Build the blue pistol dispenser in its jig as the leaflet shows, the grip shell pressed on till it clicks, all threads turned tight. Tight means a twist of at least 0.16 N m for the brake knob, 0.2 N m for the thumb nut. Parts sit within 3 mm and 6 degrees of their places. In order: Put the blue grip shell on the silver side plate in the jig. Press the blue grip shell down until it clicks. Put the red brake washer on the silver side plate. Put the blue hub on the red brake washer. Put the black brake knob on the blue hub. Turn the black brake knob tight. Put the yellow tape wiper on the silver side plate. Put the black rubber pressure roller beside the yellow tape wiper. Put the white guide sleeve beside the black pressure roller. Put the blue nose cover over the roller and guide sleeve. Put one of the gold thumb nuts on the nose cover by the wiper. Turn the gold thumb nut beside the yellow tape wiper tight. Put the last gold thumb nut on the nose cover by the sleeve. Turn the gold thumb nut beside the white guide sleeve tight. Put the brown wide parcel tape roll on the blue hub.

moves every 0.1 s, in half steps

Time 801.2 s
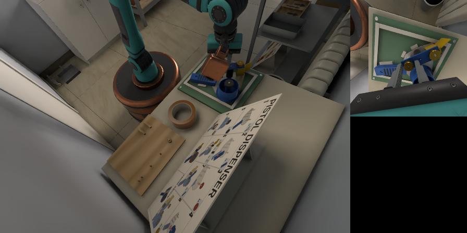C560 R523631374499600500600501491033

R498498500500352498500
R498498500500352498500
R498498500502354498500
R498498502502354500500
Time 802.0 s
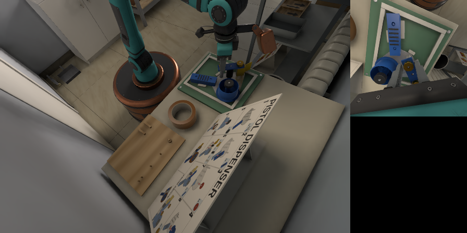C560 R523631374500600500500500600033

R498496500502354500500
R498498500502354500500
R498498500500354500500
R498498502500352500500
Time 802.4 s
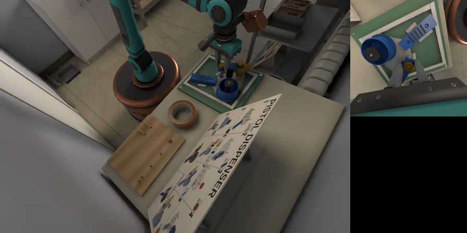C560 R523631374500600500426500567033

R500498502500352500500
R500498502502352502500
R500498500502354502500
R498498500500354502500
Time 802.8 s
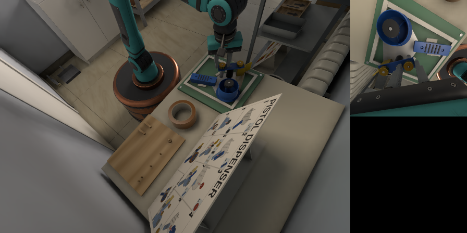C560 R523631374500600500400500491033

R498498500500378500500
R498498502500422500500
hold
hold
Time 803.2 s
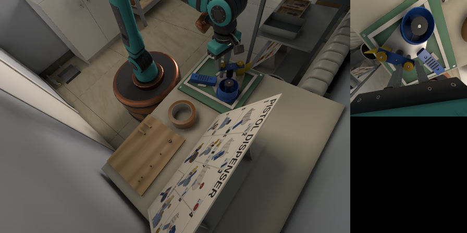C560 R523631374500600500420500441033

R498496500500498500468
hold
hold
hold
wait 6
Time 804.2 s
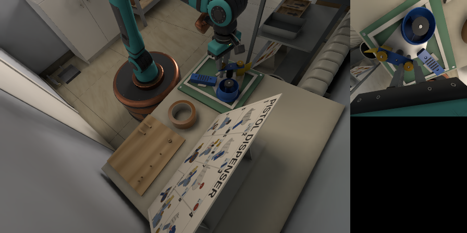C560 R523632374500600500420500440024

R498494502500546500500
R498494502500592500500
R498494502500630500500
R498496500500642500500
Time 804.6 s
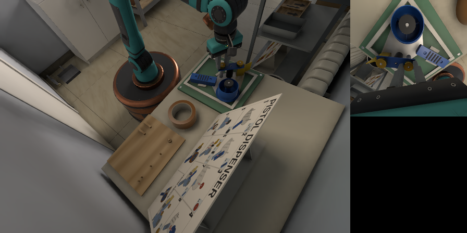C560 R523631374500600500403500475024

R498496500498646500500
R498496500498648500500
R498496500498648500500
R498496502498648500500
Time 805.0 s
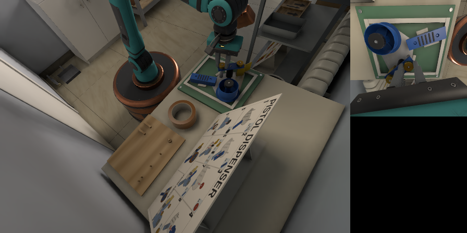C560 R523631374499600500416499554024

R498496502498646500500
R498496502498646500500
R498496500498646500500
R498496500498648500500
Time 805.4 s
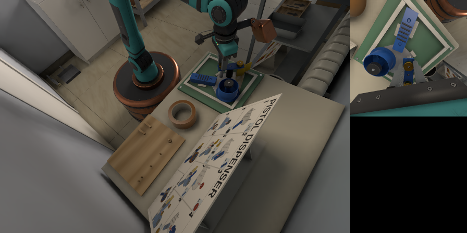C560 R523631374500600500483500598024

R498496500498648500500
R498496502498648500500
R498496502498646500500
R498496502498646500500
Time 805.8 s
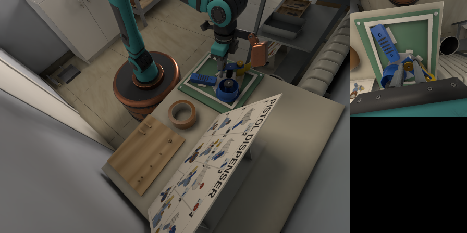C560 R523632374500600500561500579024

R498496502498646500500
R498496500500648502500
R498496500500648502500
R498496500500648502500
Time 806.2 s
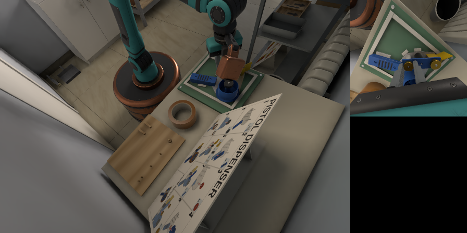C560 R523632374500600500600500508024

R498496502500648502500
R498496502500646502500
R498496502500646502500
R498496502500646502500
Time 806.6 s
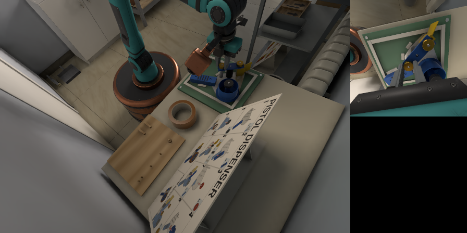C560 R523632374500600500574499432024

R498496502500648502500
R498496502500648502500
R498496500500648500500
R500496500500640500500
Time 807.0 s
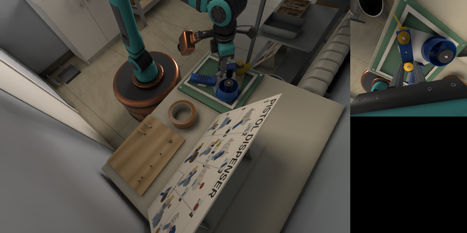C560 R523632374500600500499500400024

R500496500500600500500
R500496500500556500500
hold
R498496502
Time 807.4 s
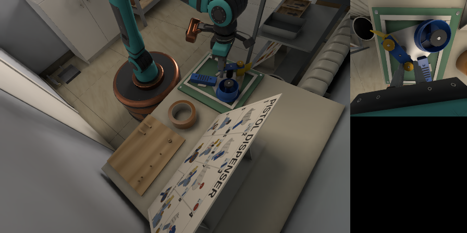C560 R523632374500600500457500410024

hold
hold
R498496502500500500510
R498496502500500500508
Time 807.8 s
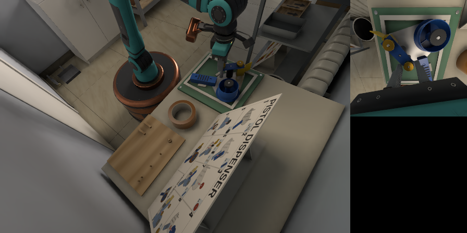C560 R523632374500600500456500410034

hold
R498498500
R498498500500476500500
R498498500500432500500
R498498500502388500500
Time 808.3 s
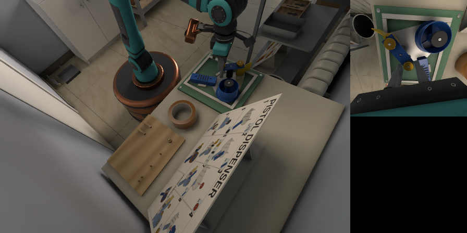C560 R523632374500600500467500406032

R498498500502364500500
R498498502500356500500
R498496502500354498500
R498496502500352498500
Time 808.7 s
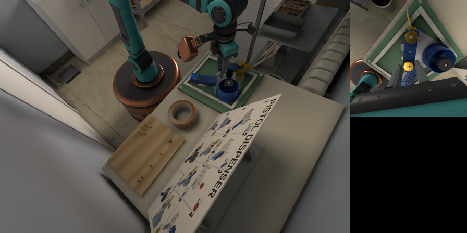C560 R523632374500600500543501410032

R498496500500352500500
R500498500500352500500
R500498502500352498500
R498498502500352498500
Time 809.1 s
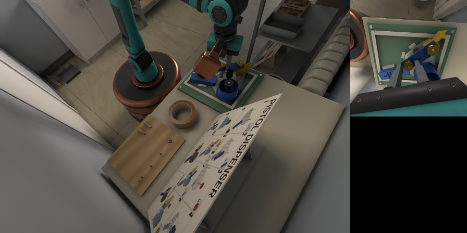C560 R523632374499600501596501471032

R498496502500354498500
R498496500500354498500
R498496500500354498500
R498498500500352498500
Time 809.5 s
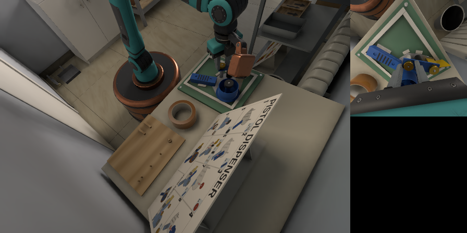C560 R523631374500600500586500551032

R498498502500352498500
R498498502500352500500
R498498502502354500500
R498498500502354500500
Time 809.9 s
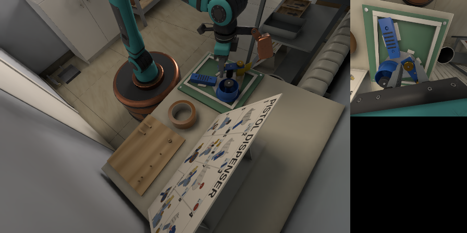C560 R523631374500600500520501598032

R498496500502354500500
R498496500502352500500
R498496500502352500500
R498498500502352500500
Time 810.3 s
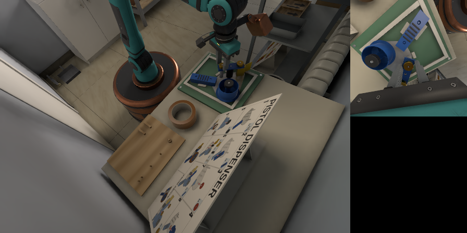C560 R523631374500600500441500581032

R500498500502354500500
R498498502502354500500
R498498502500354500500
R498498502500352500500
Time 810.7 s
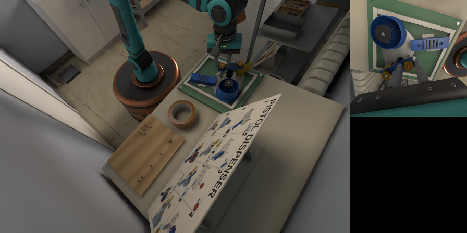C560 R523631374500600500401500511032

R498496500500352500500
R500496500500378500500
R500498500500422500500
hold
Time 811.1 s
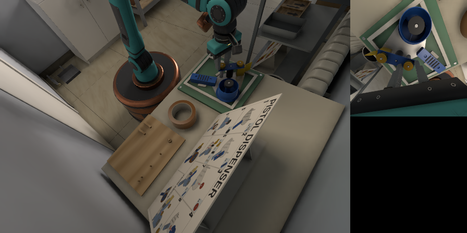C560 R523631374500600500417500444032

R498498502
R498498502500498502468
hold
hold
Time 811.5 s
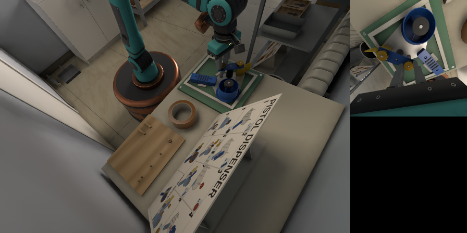C560 R523631374500600500420500439024

hold
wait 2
R498498500500546500500
R498498500500592500500
R498498500500632500500
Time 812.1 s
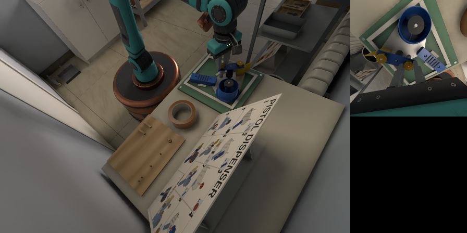C560 R523631374500600500410500456024

R498498500500644500500
R498498500498646500500
R498498500498646500500
R498498502498646500500
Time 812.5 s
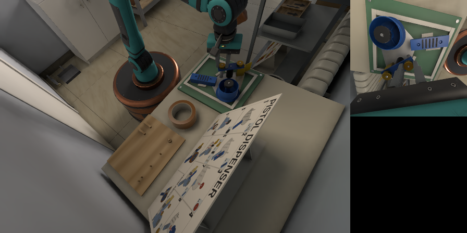C560 R523631374500600500406500535024

R498498502498648500500
R498498502500648500500
R498498500500648500500
R498498500498648500500
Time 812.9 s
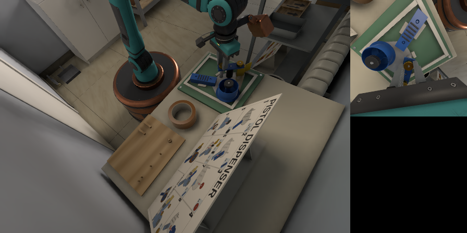C560 R523631374500600500463500593024

R498498500498648500500
R498498502498646500500
R498498502498646500500
R498498502498646502500
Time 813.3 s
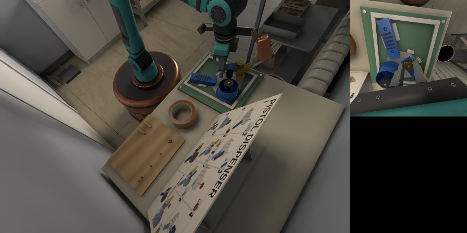C560 R523631374500600500543500590024

R498498502498648502500
R498498502498648502500
R498498502498648502500
R498498502498648502500
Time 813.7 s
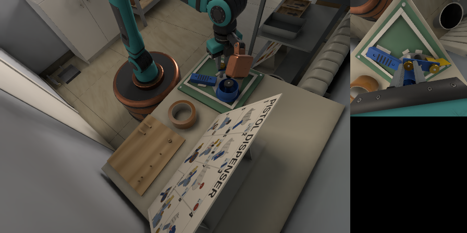C560 R523631374501600500596499529024

R498498502500646502500
R498498502500646502500
R498498502500646502500
R498498502500648502500
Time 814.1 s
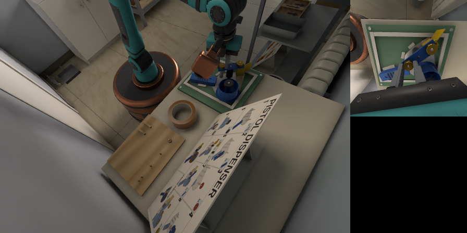C560 R523631374501600500586499449024

R498498502500648502500
R498498502500648502500
R498498502500648502500
R498498502500648502500
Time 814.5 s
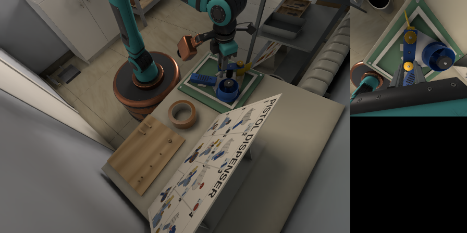C560 R523631374500600499520499402024

R498498502502640500500
R500498502502600500500
R500498500502556500500
hold
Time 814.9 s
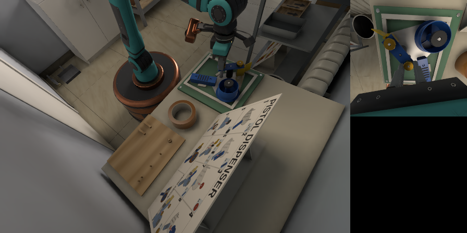C560 R523631374500600500458500409024

hold
R498498502
hold
R498498502500500500510
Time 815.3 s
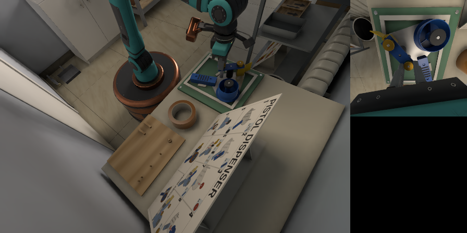C560 R523631374499600500456500410025

R498498502500500500508
hold
hold
R498498500500476498500
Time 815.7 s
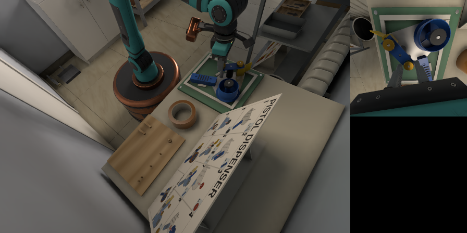C560 R523631374499600500456500410032

R498498500500430498500
R498498500500388500500
R498498502500364500500
R498498502500356500500
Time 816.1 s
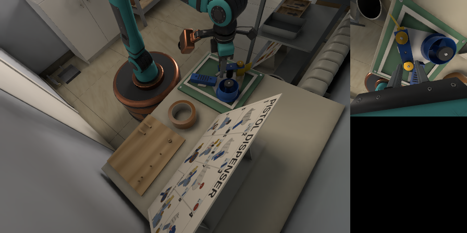C560 R523632374500600500513500401032

R498498502500354500500
R498498500500352500500
R500498500500352500500
R500498500500352500500
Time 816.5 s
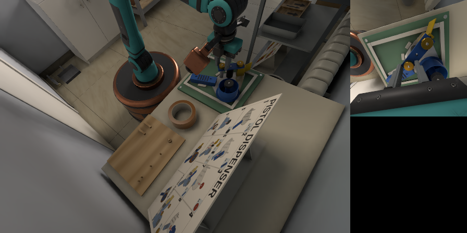C560 R523632374500600500582501443032

R498498502500352498500
R498498502500352498500
R498498502500354498500
R498498500500354500500
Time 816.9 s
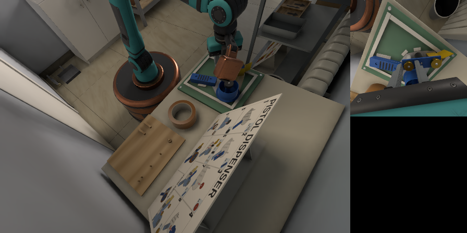C560 R523632374500600500597500522032

R498498500500354500500
R498498500500352500500
R498496502502352498500
R498496502502352498500
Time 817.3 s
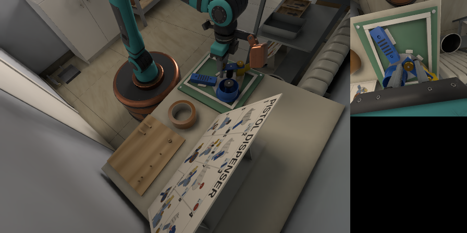C560 R523632374499600500549500587032

R498498502502354498500
R498498500502354500500
R498498500502354500500
R498498500502352500500
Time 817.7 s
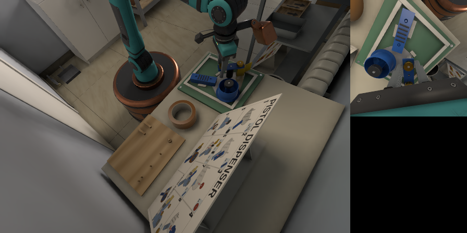C560 R523632374500600500469500595032

R498498500502352500500
R498498502500352500500
R498498502500352500500
R500498502502354500500
